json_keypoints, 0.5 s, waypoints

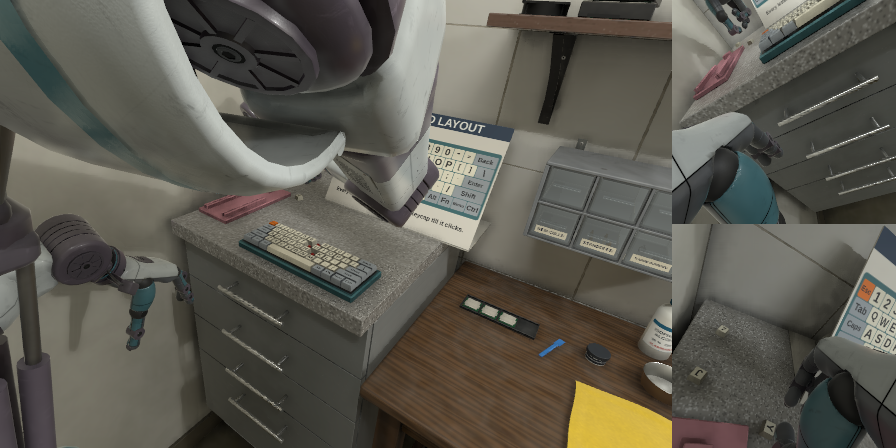R 762 116 914, 0 0 -100, 80 -60 0, 9, tips 24 37 133, 26 80 136, 9 54 93. L 292 200 783, 2 2 -100, -100 1 -2, 119, tips 22 14 152, 30 -130 154, 6 -130 154. Base. Camera -162 -305 1332, 84 28 -47, 35 -93 7
{"right": {"points": [762.6, 116.7, 1034.0, 750.4, 125.1, 914.0, 773.9, 107.4, 914.0], "thumb": [24.1, 37.3, 133.4], "index": [25.9, 79.7, 135.7], "middle": [8.9, 54.5, 93.0]}, "left": {"points": [290.0, 197.1, 902.5, 222.7, 200.5, 781.3, 361.7, 198.5, 783.8], "thumb": [21.5, 13.8, 151.9], "index": [29.9, -129.6, 153.6], "middle": [5.8, -130.1, 154.5]}, "base": [0.0, 0.0, 0.000]}

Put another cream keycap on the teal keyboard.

{"right": {"points": [762.8, 118.0, 995.2, 752.8, 125.0, 875.1, 772.5, 110.1, 875.2], "thumb": [24.1, 41.3, 133.4], "index": [26.9, 73.7, 135.7], "middle": [8.9, 54.5, 93.2]}, "left": {"points": [290.6, 198.5, 902.3, 222.7, 200.6, 781.4, 361.7, 198.9, 783.3], "thumb": [21.4, 13.5, 151.9]}, "base": [-0.4, -0.2, 0.000]}
